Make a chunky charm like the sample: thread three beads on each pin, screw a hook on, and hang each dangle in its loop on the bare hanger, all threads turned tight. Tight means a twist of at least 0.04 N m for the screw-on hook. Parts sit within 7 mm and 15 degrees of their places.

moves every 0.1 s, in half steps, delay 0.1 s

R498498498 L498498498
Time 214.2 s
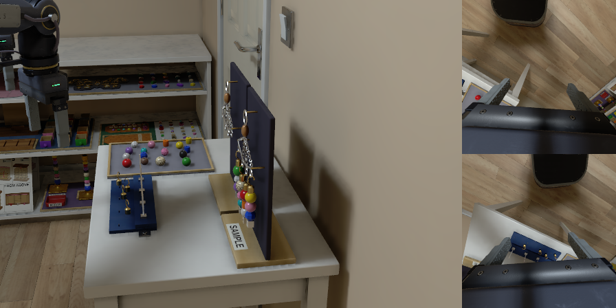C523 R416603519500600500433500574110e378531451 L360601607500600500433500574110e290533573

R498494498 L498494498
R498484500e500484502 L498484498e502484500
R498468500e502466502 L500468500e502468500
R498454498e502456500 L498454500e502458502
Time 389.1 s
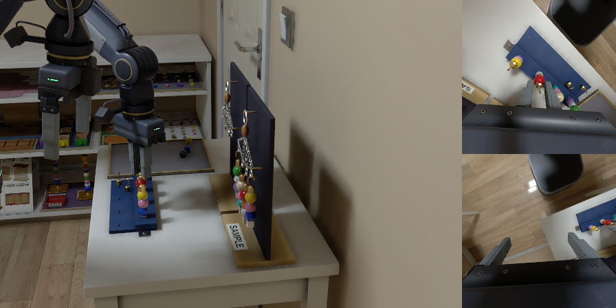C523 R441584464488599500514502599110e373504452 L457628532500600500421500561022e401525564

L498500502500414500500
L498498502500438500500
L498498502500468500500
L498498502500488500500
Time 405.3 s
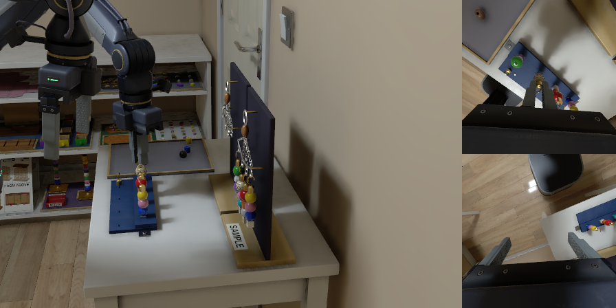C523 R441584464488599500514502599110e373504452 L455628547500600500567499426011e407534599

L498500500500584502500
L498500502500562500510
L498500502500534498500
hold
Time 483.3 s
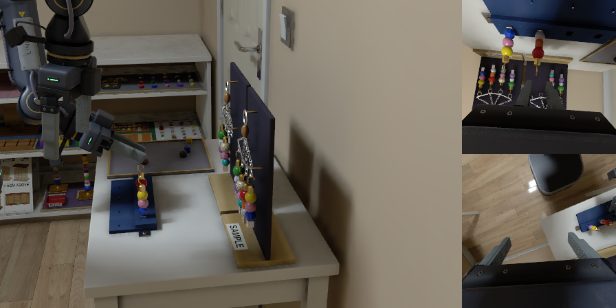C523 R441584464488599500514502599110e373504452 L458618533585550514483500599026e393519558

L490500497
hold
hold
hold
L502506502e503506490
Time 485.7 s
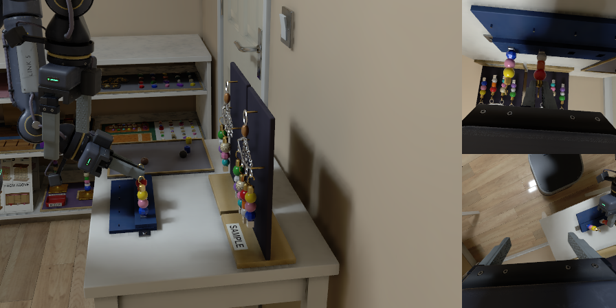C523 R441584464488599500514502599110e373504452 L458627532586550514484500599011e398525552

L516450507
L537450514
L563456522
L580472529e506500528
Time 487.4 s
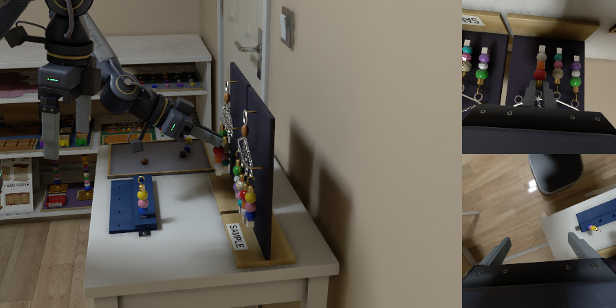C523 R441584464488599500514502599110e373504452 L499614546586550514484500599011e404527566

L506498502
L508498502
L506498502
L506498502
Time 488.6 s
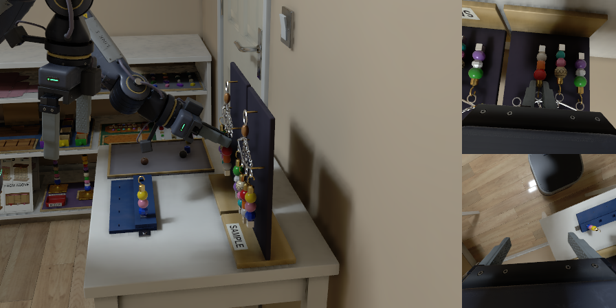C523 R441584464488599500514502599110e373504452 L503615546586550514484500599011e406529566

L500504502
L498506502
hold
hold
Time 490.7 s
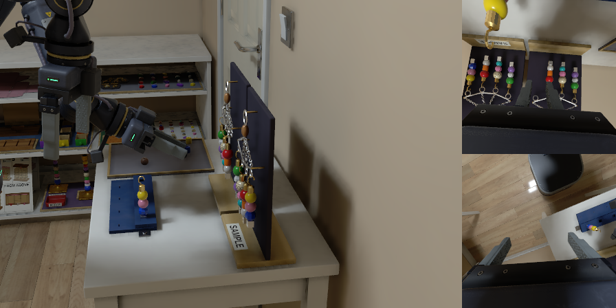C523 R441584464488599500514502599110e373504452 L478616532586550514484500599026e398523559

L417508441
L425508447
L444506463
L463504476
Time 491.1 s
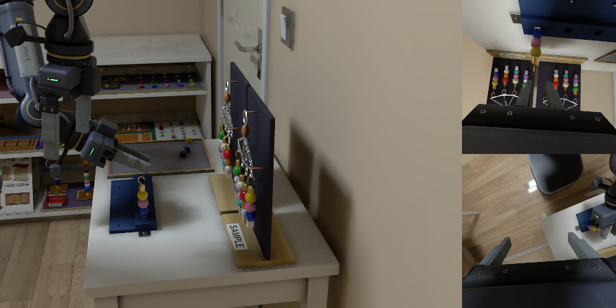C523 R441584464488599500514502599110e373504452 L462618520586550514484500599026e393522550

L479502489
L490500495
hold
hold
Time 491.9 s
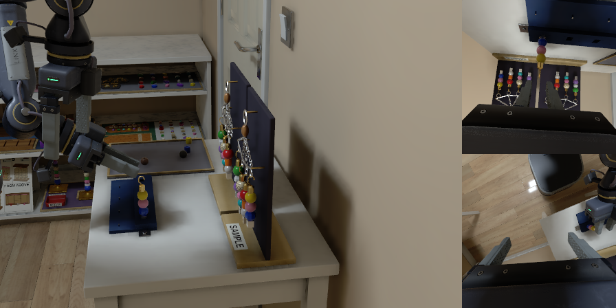C523 R441584464488599500514502599110e373504452 L458618517585550514484500599026e392522547

hold
hold
hold
hold
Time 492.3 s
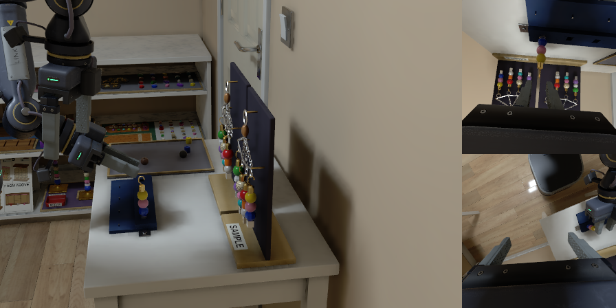C523 R441584464488599500514502599110e373504452 L458618517585550514484500599026e392522547

L500506502
L504518502
L508532502
L510538503
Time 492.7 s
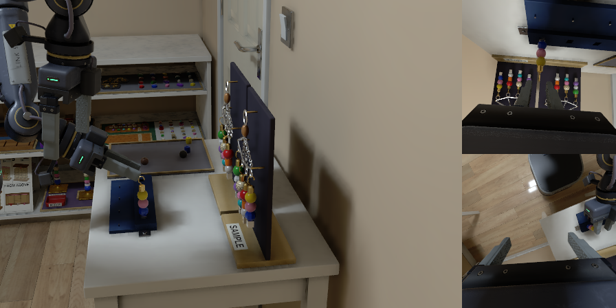C523 R441584464488599500514502599110e373504452 L459621517585550514484500599026e393524546

L506534502
L502524502
L500510502
hold
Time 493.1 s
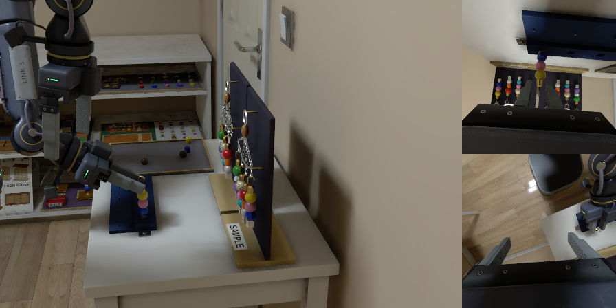C523 R441584464488599500514502599110e373504452 L461628517585550514484500599026e396529543

hold
L498498502500500500474
hold
hold
hold
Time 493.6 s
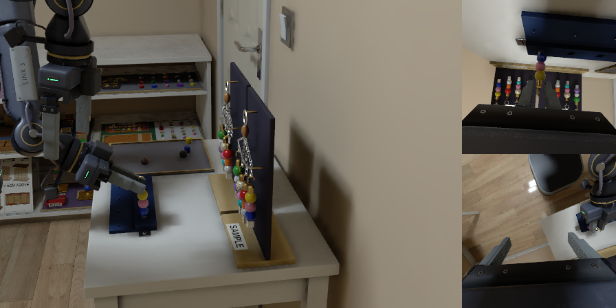C523 R441584464488599500514502599110e373504452 L461628517585550514484500599014e397529543

hold
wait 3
L498488500
L498474502
L504454504
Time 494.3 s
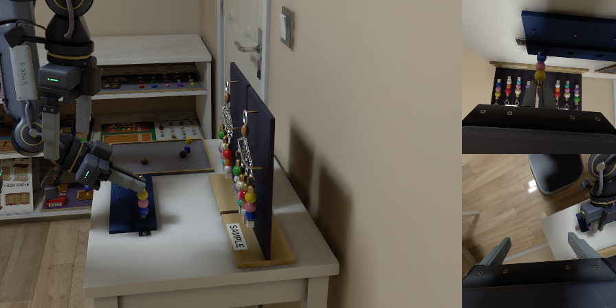C523 R441584464488599500514502599110e373504452 L461627517585550514484500599011e396529543

L511438509
L533436518
L554446527
L576462537
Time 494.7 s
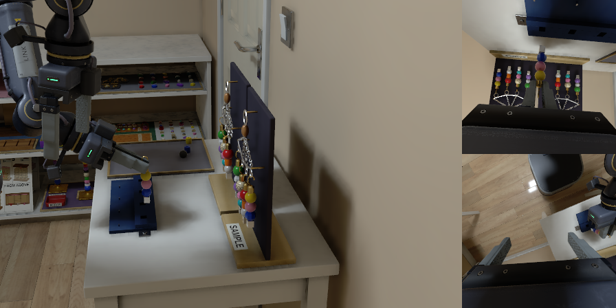C523 R441584464488599500514502599110e373504452 L464616519585550514484500599011e393522550

L588480543
L593490546e529516524
L593496546
L584498541
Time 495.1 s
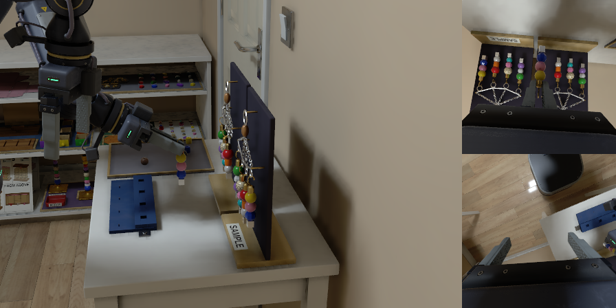C523 R441584464488599500514502599110e373504452 L482611527585550514484500599011e397523557

L572498536
L550496527
L527498516
L511498509
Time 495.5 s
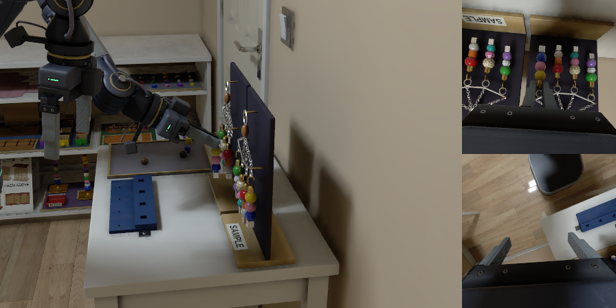C523 R441584464488599500514502599110e373504452 L498611535585550514484500599011e403527561

hold
hold
hold
L500498500
L502498502
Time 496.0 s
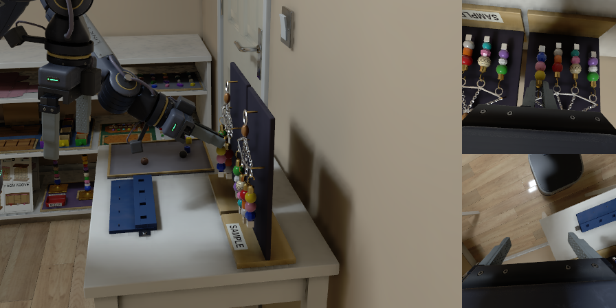C523 R441584464488599500514502599110e373504452 L500611536585550514484500599011e404528561

L506498502
L508498502
L508498502500498500500
L506500504
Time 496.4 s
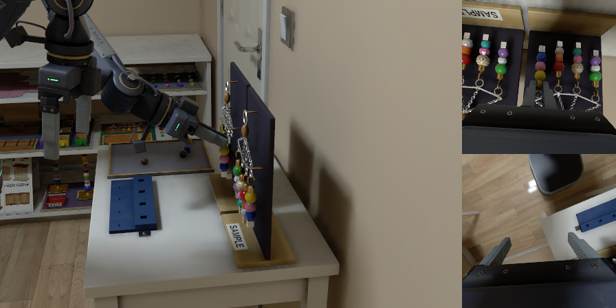C523 R441584464488599500514502599110e373504452 L502611536585550514484500599011e404528561

L506498504
L506498504
L506498502
L506498502
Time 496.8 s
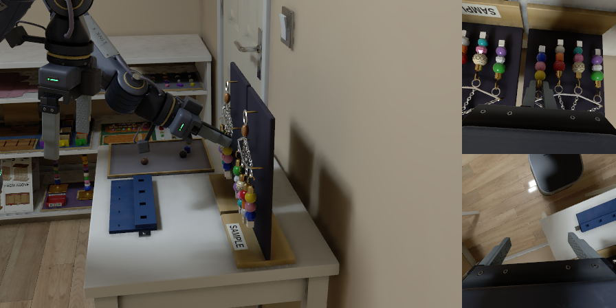C523 R441584464488599500514502599110e373504452 L504611536585550515483500599011e405529561

L506498502
L504502502
L500504502
L500506502
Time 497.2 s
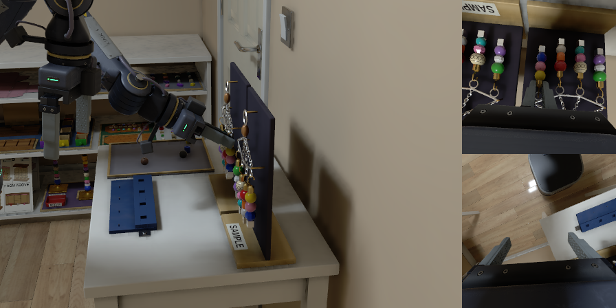C523 R441584464488599500514502599110e373504452 L505612536585550515483500599011e406530561

L498506502
L498506502
hold
hold
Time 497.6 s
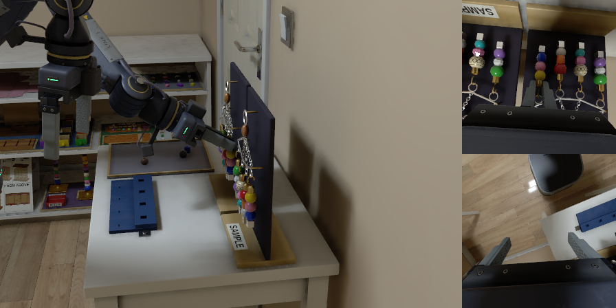C523 R441584464488599500514502599110e373504452 L505613536585550515483500599011e407531561

hold
L498498500500500500510
L498498500500500500509
hold
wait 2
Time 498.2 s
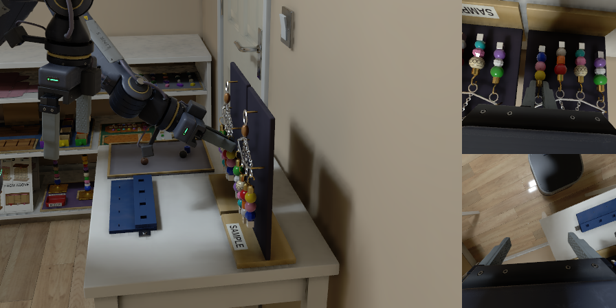C523 R441584464488599500514502599110e373504452 L505613536585550515483500599012e407531561

hold
L496498502
L486494501
L472488498
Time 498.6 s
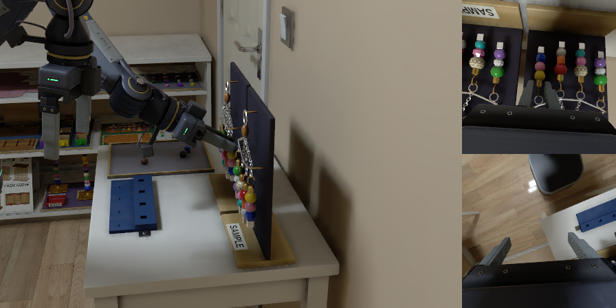C523 R441584464488599500514502599110e373504452 L505613536585550515483500599020e407531561

L450476493
L430466490500500500530
L415454487
L409448487
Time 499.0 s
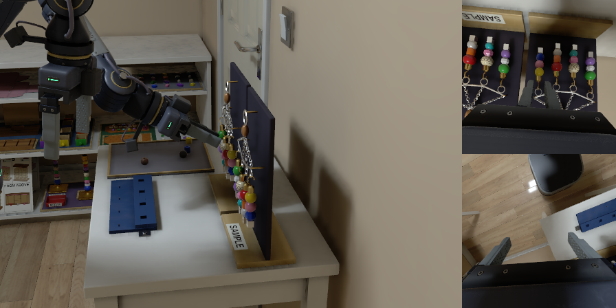C523 R441584464488599500514502599110e373504452 L496609535585550515483500599020e401525562

L411446487
L422454489
L444466493
L464478496
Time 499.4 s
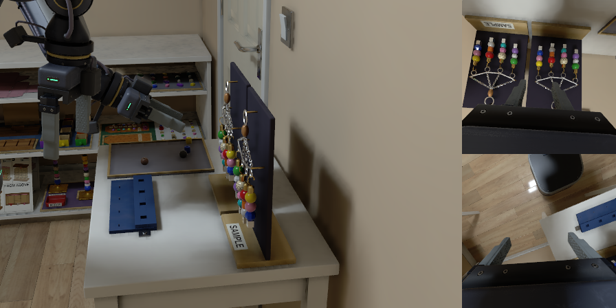C523 R441584464488599500514502599110e373504452 L478598532585550514484500599050e389514564

L482490499
hold
hold
hold
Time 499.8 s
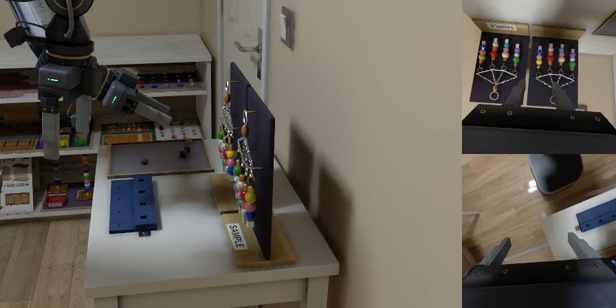C523 R441584464488599500514502599110e373504452 L473596531585550515483500599050e386512565

hold
hold
hold
hold
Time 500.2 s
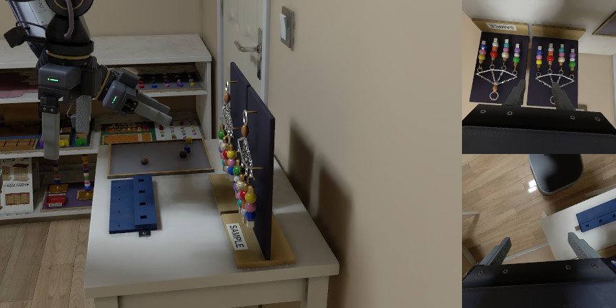C523 R441584464488599500514502599110e373504452 L473596531585550515483500599050e386512565

hold
hold
hold
hold
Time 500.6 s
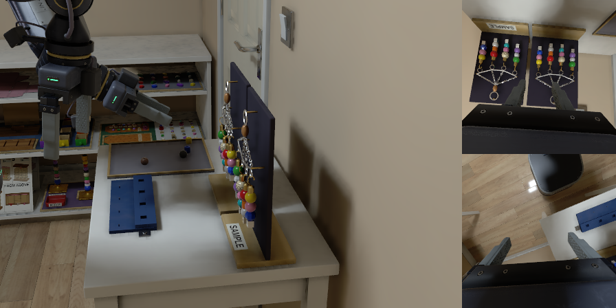C523 R441584464488599500514502599110e373504452 L473596531585550515483500599050e386512565

hold
hold
hold
L498498502
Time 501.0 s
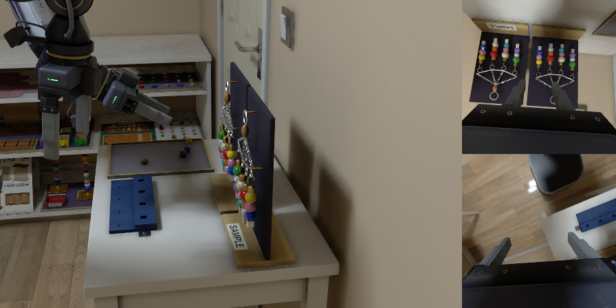C523 R441584464488599500514502599110e373504452 L473596531585550515483500599050e386512565

done
